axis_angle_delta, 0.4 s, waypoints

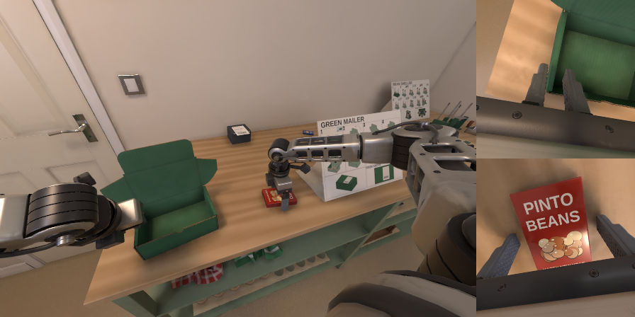R 405 -377 15, -5 -13 -99, -94 35 0, 105. L 439 88 121, 47 -4 -88, -6 -100 1, 22. Base. Head -29 35. Camera 117 -42 485, 71 -39 -58, -48 -88 0

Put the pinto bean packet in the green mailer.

right gripper: 9.7
left position: 0.0 0.0 0.0
base: 0.0 0.0 0.0
